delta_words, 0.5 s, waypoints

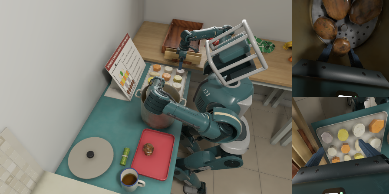R 272 825 1113, 0 100 0, -26 0 -97, 110. L 57 919 803, -15 99 8, -54 -1 -84, 54. Base. Camera 985, 2 73 69, 100 -3 0

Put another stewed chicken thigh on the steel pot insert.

R right 0 L left 1 down 23 open 12 B500500500
